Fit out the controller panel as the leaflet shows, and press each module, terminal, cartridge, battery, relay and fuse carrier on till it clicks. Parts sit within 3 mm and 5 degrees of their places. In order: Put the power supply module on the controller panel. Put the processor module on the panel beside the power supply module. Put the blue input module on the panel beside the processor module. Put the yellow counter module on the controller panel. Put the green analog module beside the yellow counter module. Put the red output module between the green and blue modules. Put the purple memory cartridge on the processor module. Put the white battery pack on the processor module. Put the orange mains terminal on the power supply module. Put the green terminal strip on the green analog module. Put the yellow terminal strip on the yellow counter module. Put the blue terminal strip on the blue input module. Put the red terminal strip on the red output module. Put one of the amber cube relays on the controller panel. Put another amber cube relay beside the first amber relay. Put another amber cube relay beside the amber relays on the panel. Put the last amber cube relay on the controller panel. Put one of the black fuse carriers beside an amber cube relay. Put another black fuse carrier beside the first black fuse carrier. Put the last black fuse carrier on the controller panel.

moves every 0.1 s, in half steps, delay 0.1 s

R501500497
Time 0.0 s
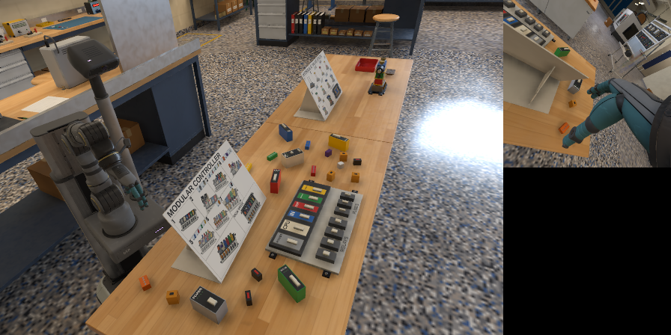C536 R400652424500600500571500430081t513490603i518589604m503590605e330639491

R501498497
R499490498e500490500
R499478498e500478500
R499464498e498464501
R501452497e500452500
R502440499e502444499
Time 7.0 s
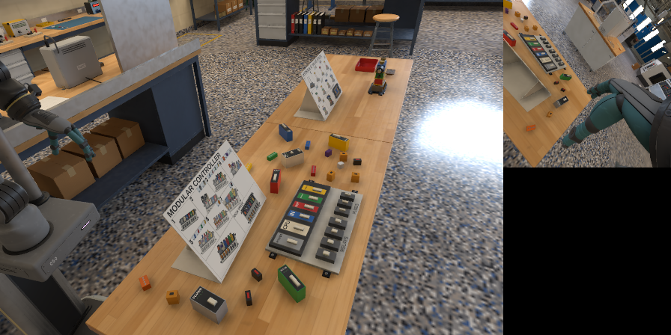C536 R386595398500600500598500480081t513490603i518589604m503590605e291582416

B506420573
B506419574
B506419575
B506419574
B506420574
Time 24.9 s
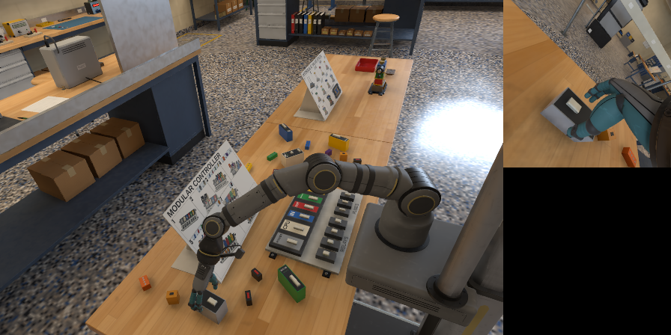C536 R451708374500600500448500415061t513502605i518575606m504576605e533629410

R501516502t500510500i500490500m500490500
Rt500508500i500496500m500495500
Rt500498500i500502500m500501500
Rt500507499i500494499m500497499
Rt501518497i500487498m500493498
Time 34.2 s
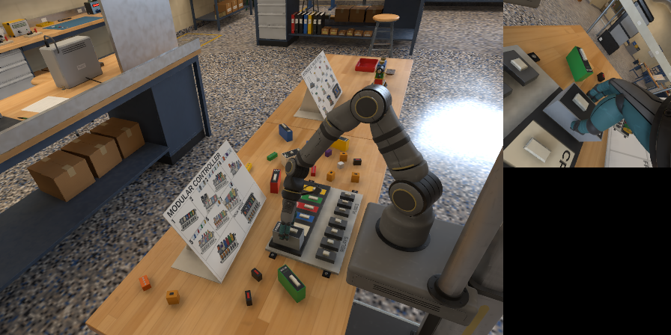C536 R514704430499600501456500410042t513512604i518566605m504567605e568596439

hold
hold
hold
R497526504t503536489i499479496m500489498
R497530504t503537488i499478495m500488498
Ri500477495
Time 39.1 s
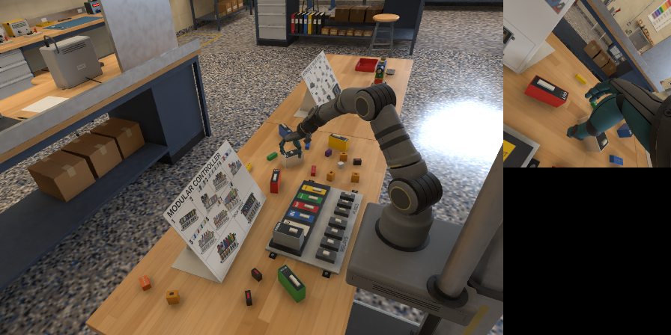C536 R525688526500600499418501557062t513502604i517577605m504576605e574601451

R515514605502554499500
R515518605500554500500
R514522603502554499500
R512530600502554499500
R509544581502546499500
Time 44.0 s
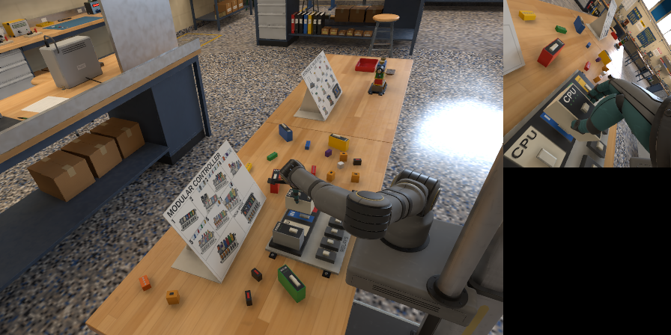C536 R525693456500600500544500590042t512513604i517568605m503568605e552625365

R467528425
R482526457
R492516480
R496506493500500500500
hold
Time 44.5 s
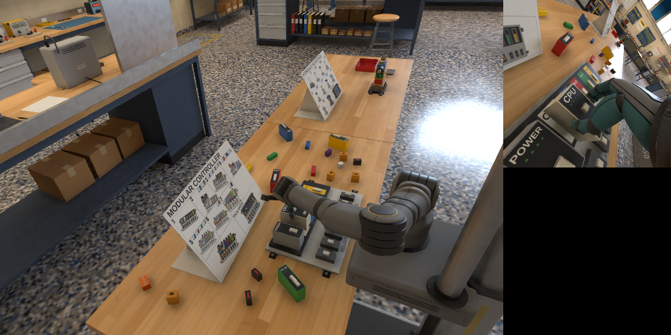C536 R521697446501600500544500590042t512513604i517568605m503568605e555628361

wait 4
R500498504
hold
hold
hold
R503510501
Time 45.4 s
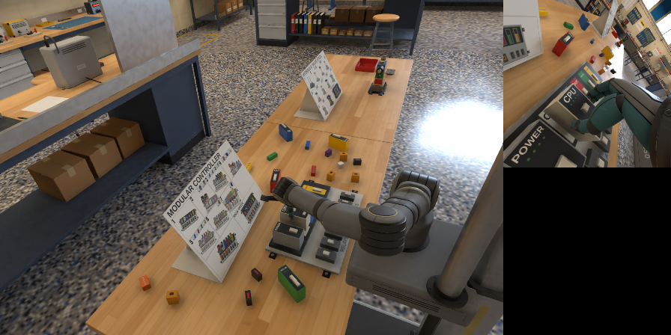C536 R521697446501600500544500590042t512513604i517568605m503568605e555628361

R502520499501500502500
R502526499
R502528499
R500528500
R501530502
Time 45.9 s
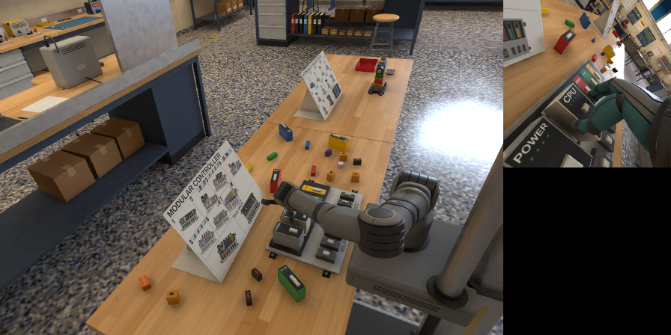C536 R521701446500600500544500590042t512513604i517567605m503568605e555630360

R501532502e493520499
R501536502
R501530502
hold
hold
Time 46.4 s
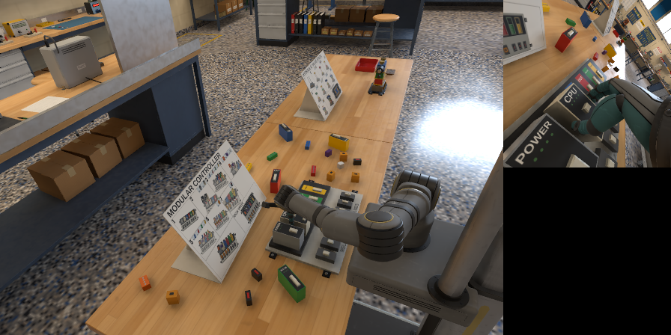C536 R521704446499600501544500590042t512512604i517566605m503567604e554632360

hold
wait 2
R501526502t504535489i500478495m500490498
R501530502t504537489i500477495m500489498
hold
Rt504537488
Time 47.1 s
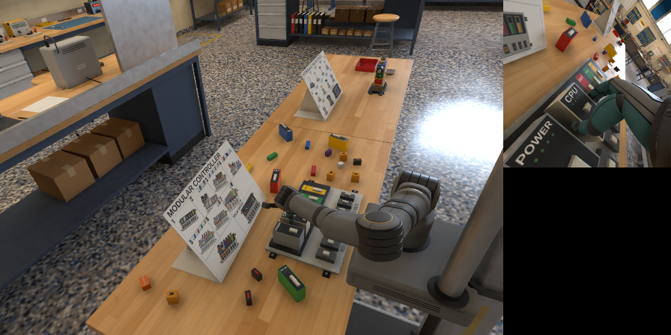C536 R521705446499600501544499590042t512512604i517566605m503567604e554632360

hold
hold
R501512502
R501500502t503529493i500482497m501492499
R501496502t501510499i500494500m500497500
Rt500499500i500501500m499500500
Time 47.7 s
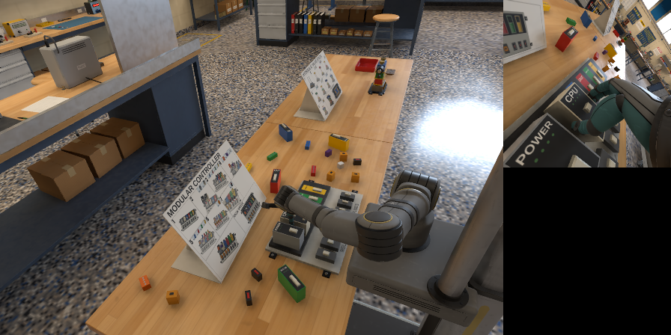C536 R521705446500600501544500590042t512512604i517566605m503567604e554632360

Rt500499500i500501500m500501500
Rt500499500i500501500m500502500
Rt500498500i500502500m500502500
Rt500495500i500504500m500504500
Rt500496500i500504500
Rt501498500i501502500m501502500
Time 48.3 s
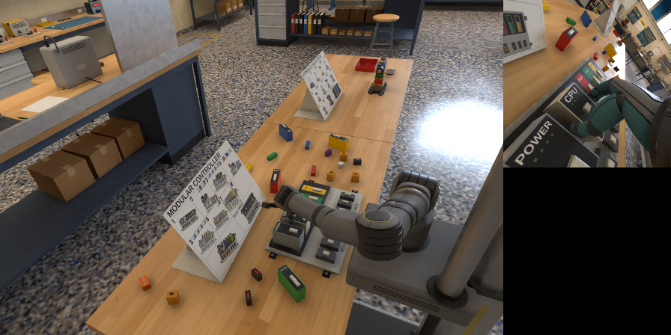C536 R521704446500600500544500590052t512507604i517571605m503571604e554631360

Rt501501500m501500501
R499496503t501503500i501498500m500498501
R499470503t501506500i500496500
R499438503500496500500t500502500i500498500
R496408505500484500500
R490390507500468500500
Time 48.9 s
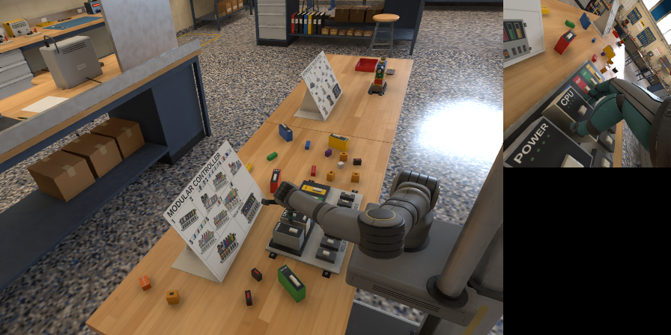C536 R520699446500600500543500590048t513509604i518569605m503570605e555630360

R481384515500456500500e538436500
R468384521500450500500e532434510
R457390530499446498500e521436523
R444396536499446498500
R435404543500446500500
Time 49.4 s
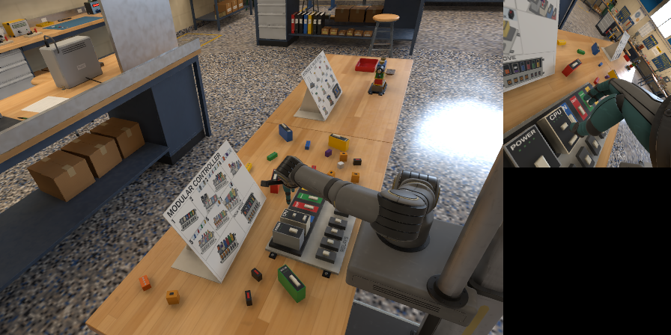C536 R514676449500600500511500599048t513509604i518569605m503570605e562615362

R428412552500446500500
R422420557501446502500
R417428562501446502500
R416434567501446502500
R414442572501446502500
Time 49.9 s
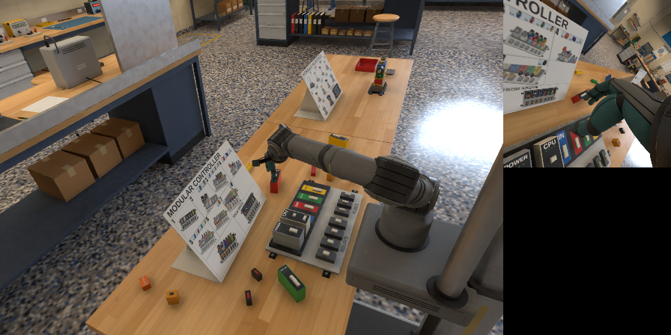C536 R501661458501600500479500598048t513509604i518569605m503570605e560605373

R413450580501446502500
R416458585501446502500
R421466594501446502500
R431476600499446503500
R447490609499446503500e472506628
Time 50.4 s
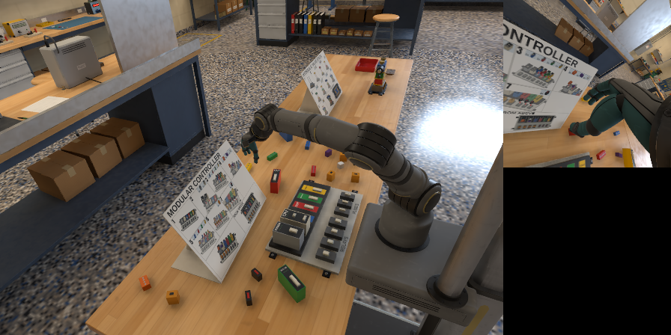C536 R483652475501600500443500582048t513509604i518569605m503570605e553598398

R468506616499446503500e478514627
R497524615499446503500
R524538610499446503500
R548550599499446503500
R566556587499446503500
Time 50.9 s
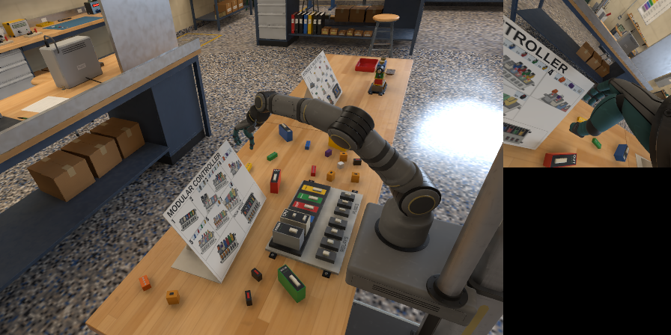C536 R482656496501600500418501557048t513509604i518569605m503570605e551600421

R579562576499446503500
R586564565499446503500
R592566558501446502500
R594566550500446500500
R596568545500446500500e525530573
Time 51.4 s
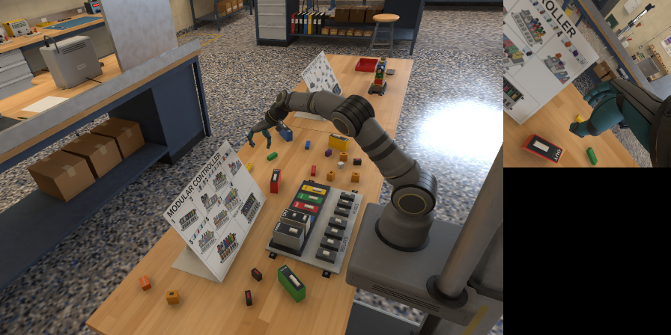C536 R497668509500600500403500525048t513509604i518569605m503570605e558602438

R598570541500444500500e524538571
R598570536500444500500
R599570534500446500500
R597572530498446501500
R596572528498448501500
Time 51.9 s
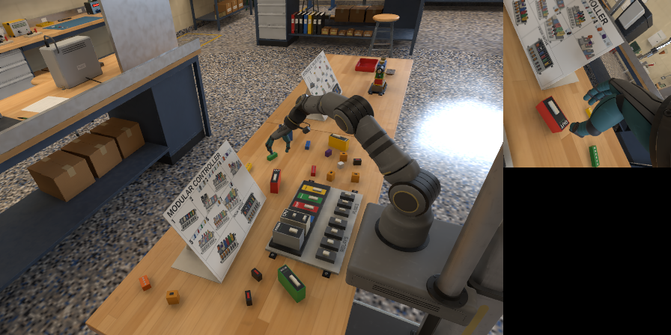C536 R516682516500600501401500489048t513509604i518569605m503570605e562610451

R588570526498450501500
R577562523500458500500
R554544512500470500500
R531524507
hold
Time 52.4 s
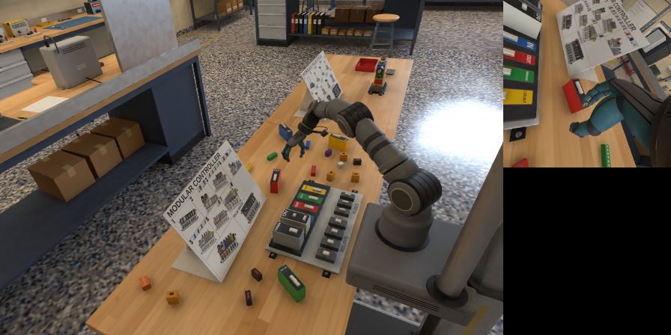C536 R529693520500600500407500464048t513509604i518569605m503570605e566619460

hold
R500500500
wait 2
B503495500
B507487500
B512477500
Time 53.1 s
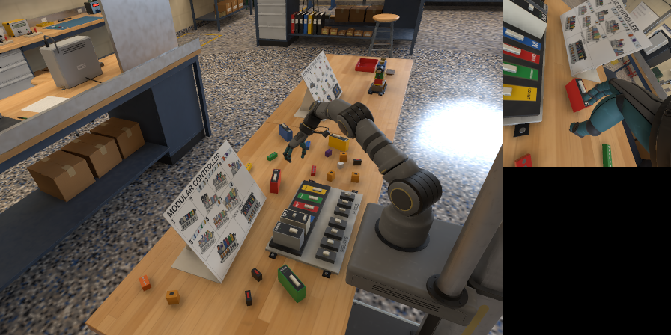C536 R530693521500600500407500463048t513509604i518569605m503570605e567620462

B517467500
B521458501
B525451501
B528445500
B531440500
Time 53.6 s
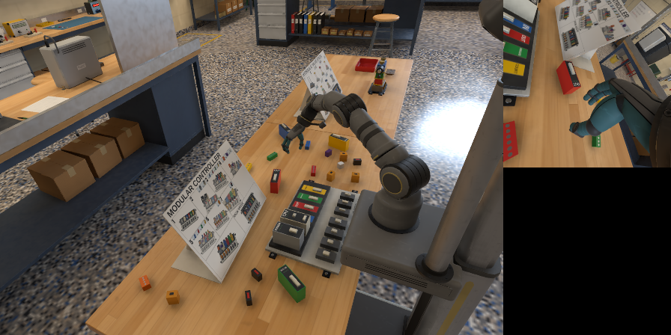C536 R530693543500600500407500462048t513509604i518569605m503570605e567620487

B533437501
B534435501
B534435500
B533437500
B531440500
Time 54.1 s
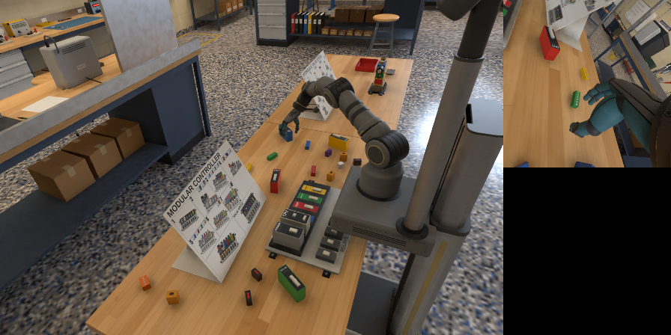C536 R529693576500600500407500462048t513509604i518569605m503570605e566620516

B528445501
B525451501
B522459500
B517467500
B512477500
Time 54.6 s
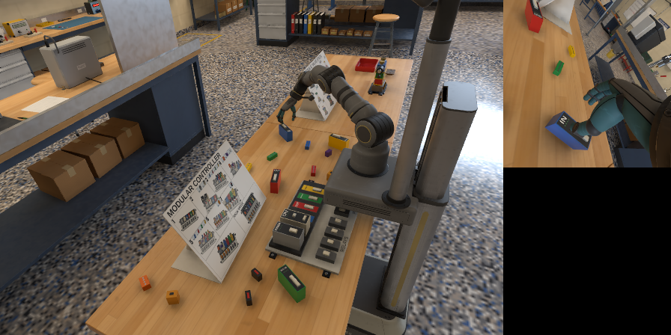C536 R529693606500600500407500462048t513509604i518569605m503570605e566620546

B507486500
hold
hold
hold
R493508495
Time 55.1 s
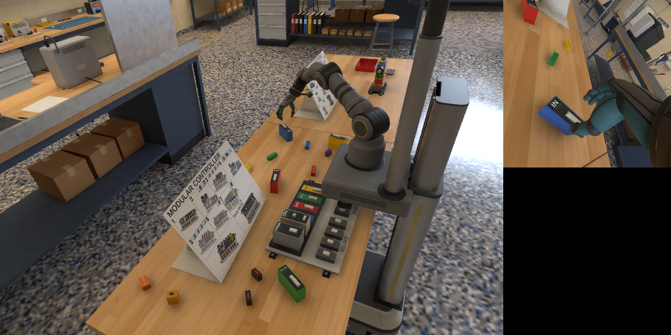C536 R528693613500600500407500462048t513509604i518569605m503570605e566620554

R487520496500498500500t500501500
R486532494t500505500i500497500m500498500
R489536497t500501500i500499500
R495528498
hold
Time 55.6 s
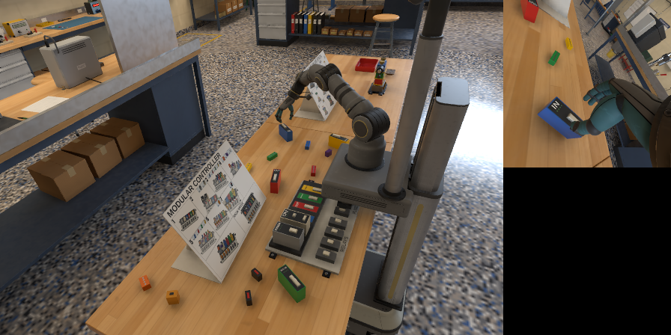C536 R527697612500600500408500461045t513511604i518568605m503569605e565622554

R500506500
hold
hold
R502524499
R504546500
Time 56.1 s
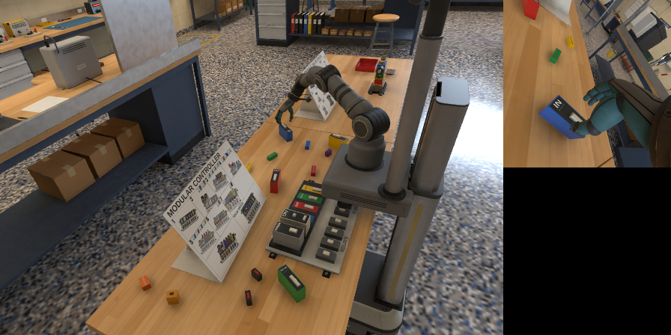C536 R527699612500600500408500461046t513510604i518568605m503568605e565623555

R504560500
R503556501t500503500i500497500m500497500
R500540500t500509500i500491500m500492500
R500524500t500503500i500498500m500499500
R500512500t501511499i500494499m500497499
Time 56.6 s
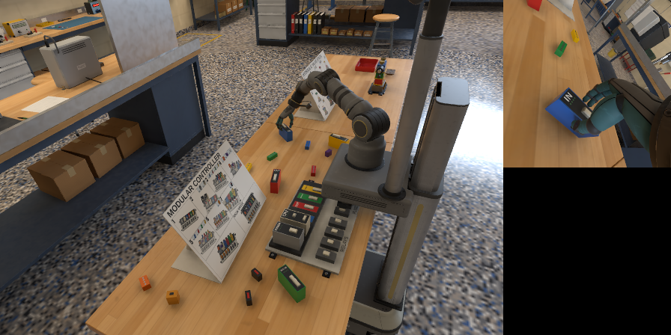C536 R527709612500600500408500461036t513515604i518563605m503564605e565627556

Rt500502500i500497500m500496500
Rt500503500
Rt499497501i500502501m500496501
Rt500503500i500498500m500499500
Rt501514497i500491498m500496498
Rt502524493i500485496m501493497
Rt502525492i499485496m501491497
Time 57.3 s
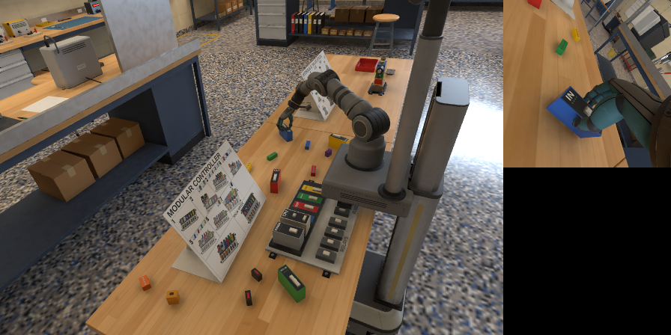C536 R527710612500600500408500461027t513520604i518559605m504560605e565628557

R497496499t502525491i499483495m500490497
R483480498500508500500
R463464494500518500500m500490497
R436458490500532500500
R413462484500544500500
R399470476500550500500
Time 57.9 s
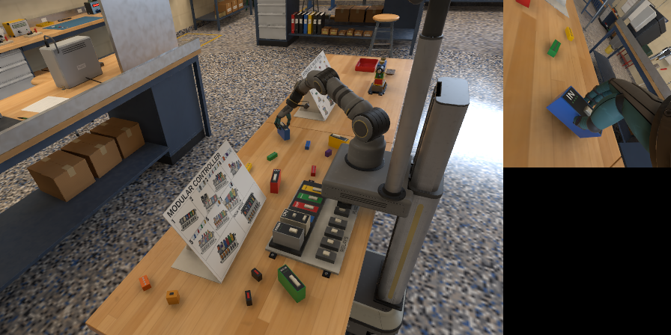C536 R521705611500600500404500471026t513521604i517559605m503560605e562623553

R395474467500554500500
R398476456500554500500e452454435
R404476446500554500500
R413476433500554500500
R424476420500556500500
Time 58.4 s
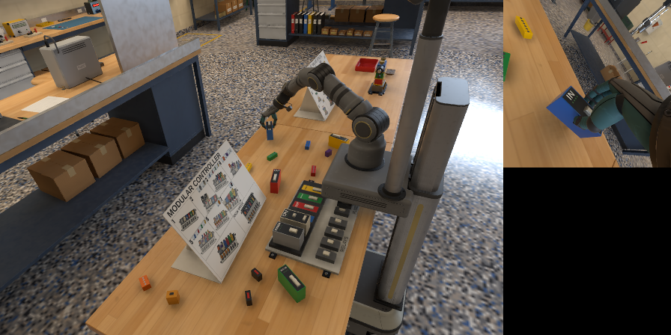C536 R502701604500600500400500506026t513521604i517559605m503560605e554614541

R443476408500556500500
R462476398500556500500
R482476392502554499500
R498478388500554500500
R514480389500554500500
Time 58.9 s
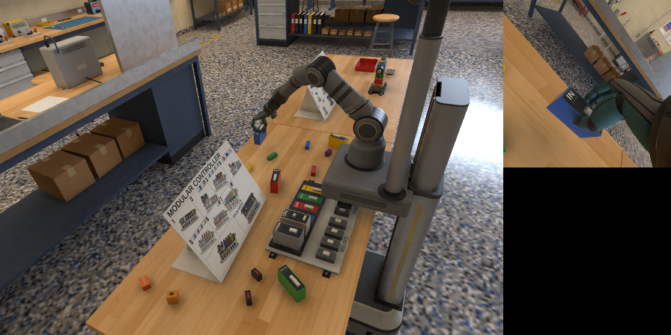C536 R493697586500600500409500542026t513521604i517559605m503560605e553601523

R524482390500554500500
R530484398500552500500
R532486409500546500500
R524490438500532500500
R514494466
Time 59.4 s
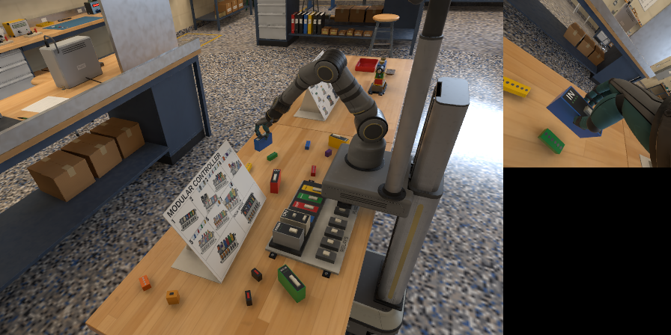C536 R498693565500600500429500570026t513521604i517559605m503560605e557593505

hold
hold
hold
hold
hold
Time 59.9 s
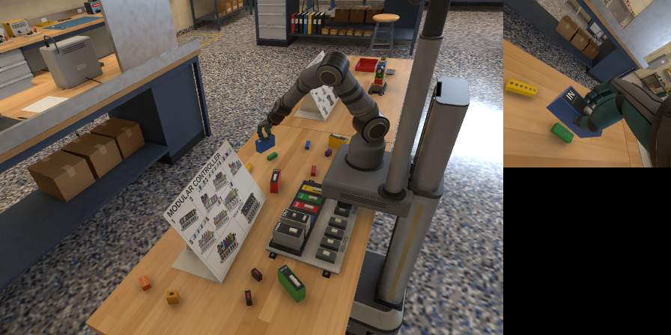C536 R499693563500600500432500574026t513521604i517559605m503560605e557594501

B495501500
B485504500
B472508501
B461512502
B452515502
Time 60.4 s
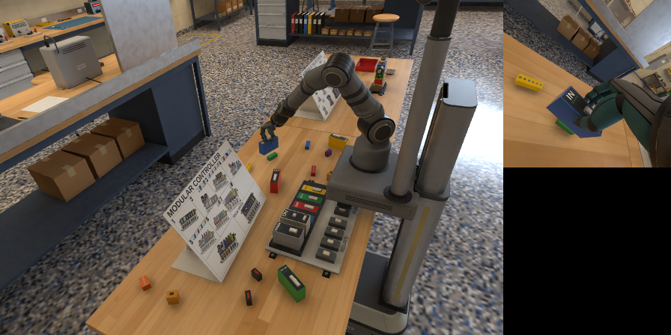C536 R506693556500600500432500573026t513521604i517559605m503560605e564594494

B444517501
B438519502
B434520502
B432520502
B432520502
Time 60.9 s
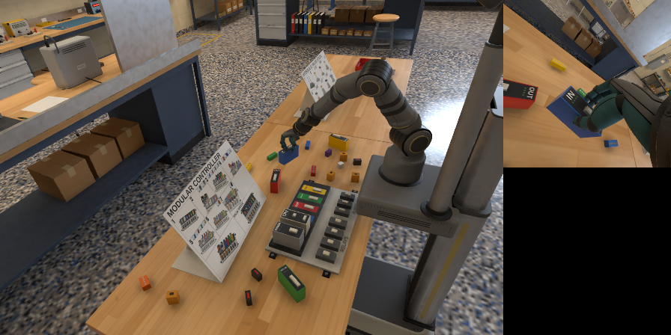C536 R526693535500600500432500573026t513521604i517559605m503560605e582594477

B435519502
B440518502
B448516502
B456514502
B467510501
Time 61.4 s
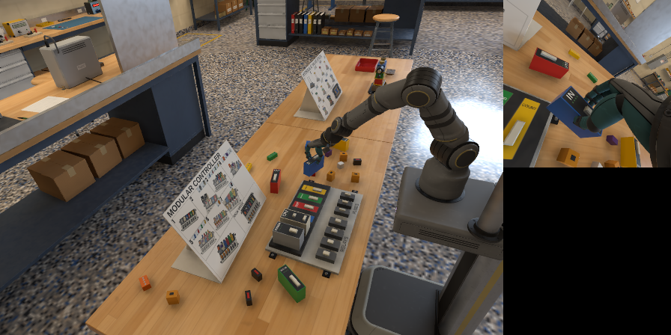C536 R551693511500600500431500572026t513521604i517559605m503560605e609594451

B478507501
B490503500
Rt501525491
hold
hold
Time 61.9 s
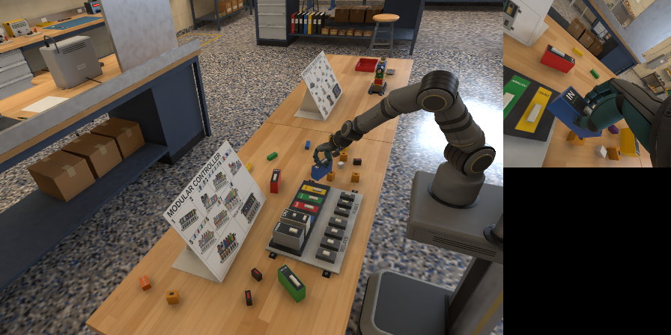C536 R555693508500600500431500572026t512521604i517559605m503560605e614594447

hold
R489502479500516500500
R477502458499532498500e452560377
R462500438500546500500e442598326
R456492430503552501500
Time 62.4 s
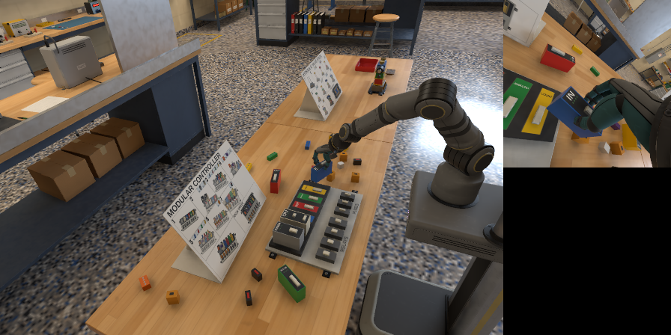C536 R553694503501600499440502580026t512521604i517559605m503560605e608600434

R453490429504554503500
R454490427503554501500
R454494427503554501500
R457496428503554501500
R457498428503554501500
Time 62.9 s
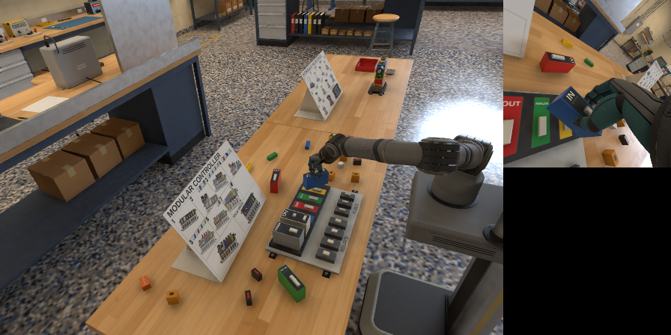C536 R545693490500600500468500595026t512521604i517559605m503560605e605620411

R458498429500554500500
R458498429500554500500
R458498429500554500500
R458498429500554500500
R458500429500554500500e472546525
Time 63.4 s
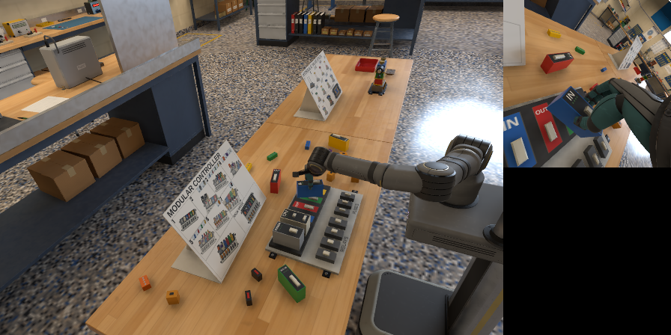C536 R537693476500600500503500600026t512521604i517559605m503560605e603636405

R458502429500554500500e467540537
R460506433500554500500e462534548
R466520441500546500500
R473530455500538500500
R484528472
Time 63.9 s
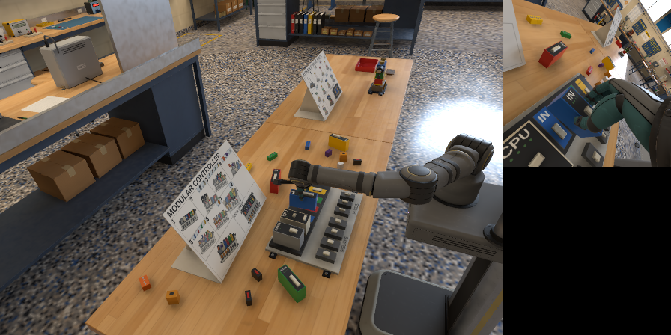C536 R529695461500600501539499592026t512521604i517559605m503560605e596644413

hold
R498506496498504501500
hold
hold
hold
hold
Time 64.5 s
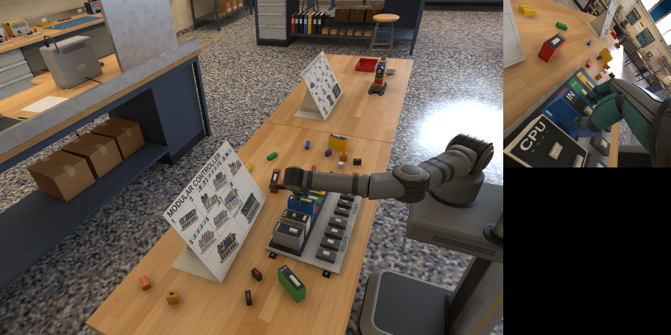C536 R528698460500600501544499590026t512521604i517559605m503560605e595645416

hold
hold
R503496501
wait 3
Rt503525491
hold
hold
R498510501499502498500
